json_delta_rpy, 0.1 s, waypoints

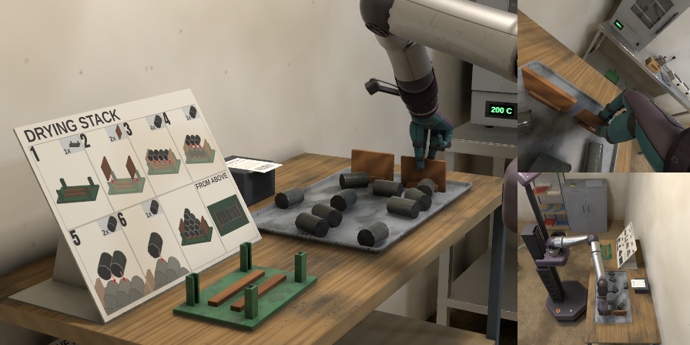R 492 -477 63, 1 0 -100, 0 -100 0, 3, tips 15 35 125, 23 52 126, 6 53 125, -10 40 63, -21 39 57. Base. Camera -154 1231 502, 51 -82 -25, -85 -53 -1

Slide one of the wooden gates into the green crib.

{"arm": {"position": {"x": -0.4, "y": -0.1, "z": 0.1}, "rotation": {"roll": -0.3, "pitch": 0.6, "yaw": 0.0}, "grip": 0.00, "thumb": {"thumb_x": 2.2, "thumb_y": 17.8, "thumb_z": -6.0}, "index": {"index_x": -1.5, "index_y": -6.1, "index_z": -3.0}, "middle": {"middle_x": -0.3, "middle_y": -4.4, "middle_z": -2.0}, "ring": {"ring_x": 0.0, "ring_y": 0.1, "ring_z": -2.3}, "little": {"little_x": 0.5, "little_y": 1.0, "little_z": -2.2}}, "base": {"forward": 0.0, "left": 0.6, "turn_left": 0.0}}
